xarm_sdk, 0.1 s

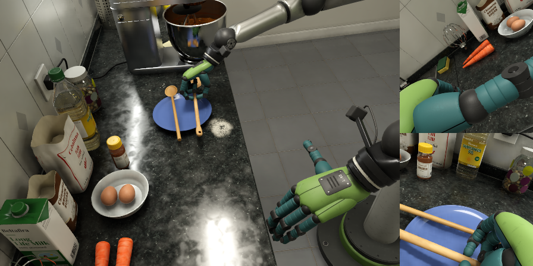R 797 -123 942, 11 40 -91, 99 2 12, 1, tips 18 34 106, 19 55 108, 6 44 68, -10 41 60, -22 40 55. L 620 431 1078, 13 1 -99, -99 -9 -13, 76, tips 123 -15 39, 21 -106 124, 4 -106 125, -13 -107 122, -29 -103 103. Camera 781 736 1614, 1 -72 -69, -99 8 -9
right.set_servo_cartesian([797.4, -122.9, 942.4, 172.2, -23.3, 94.4])
right.set_gripper_position(4)
right.move_thumb(18.0, 34.1, 106.2)
right.move_index(18.6, 55.5, 108.4)
right.move_middle(6.4, 43.8, 67.6)
right.move_ring(-9.8, 41.2, 60.3)
right.move_little(-21.6, 40.4, 54.7)
left.set_servo_cartesian([619.9, 431.4, 1077.9, -172.4, 0.0, -84.9])
left.set_gripper_position(674)
left.move_thumb(123.3, -15.0, 39.5)
left.move_index(21.1, -105.9, 124.2)
left.move_middle(4.0, -106.5, 125.3)
left.move_ring(-12.6, -107.0, 121.5)
left.move_little(-29.0, -103.0, 102.8)

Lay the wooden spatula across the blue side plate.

right.set_servo_cartesian([799.0, -128.4, 938.4, 172.2, -23.2, 94.4])
right.set_gripper_position(0)
right.move_thumb(18.0, 35.8, 105.3)
right.move_index(19.7, 51.8, 106.3)
right.move_middle(6.4, 43.9, 67.3)
right.move_ring(-10.0, 40.7, 60.0)
right.move_little(-21.3, 40.4, 54.9)
left.set_servo_cartesian([620.0, 431.3, 1077.8, -172.4, 0.0, -84.9])
left.set_gripper_position(675)
left.move_thumb(123.6, -14.6, 39.5)
left.move_index(21.1, -105.6, 124.3)
left.move_middle(4.0, -106.2, 125.3)
left.move_ring(-12.6, -106.9, 121.5)
left.move_little(-28.2, -104.3, 102.2)
